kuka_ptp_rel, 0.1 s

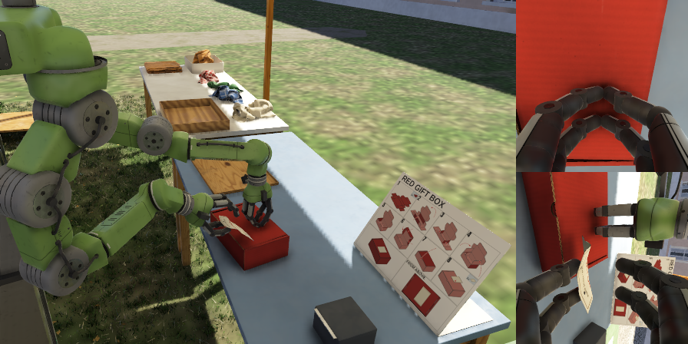R joints -33 -48 41 105 -19 -59 58, 457 -87 182, 85 2 -53, 53 0 85, 36, tips 19 -29 146, 18 23 145, -18 23 146, -18 -28 146. L joints -24 30 34 21 30 -100 -125, 596 -25 94, 4 0 -100, 100 2 4, 0, tips 19 7 146, 18 -6 146, -18 -7 146, -18 6 146. Torso joints 786. Base. Camera -2 -1006 848, 46 77 -45, 86 -50 3

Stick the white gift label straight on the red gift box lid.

R: PTP_REL {A1 1.31, A2 -0.90, A3 1.01, A4 0.94, A5 2.34, A6 -1.25, A7 -1.95}
R: GRIP(51.4)
R: SET_thumb({thumb_x 0.0, thumb_y -5.7, thumb_z 0.5})
R: SET_index({index_x 0.0, index_y 6.6, index_z 0.5})
R: SET_middle({middle_x 0.0, middle_y 6.9, middle_z 0.5})
R: SET_ring({ring_x 0.0, ring_y -6.0, ring_z 0.5})
L: PTP_REL {A1 -0.01, A2 -0.50, A3 0.94, A4 0.11, A5 0.31, A6 -0.72, A7 0.32}
L: GRIP(0.3)
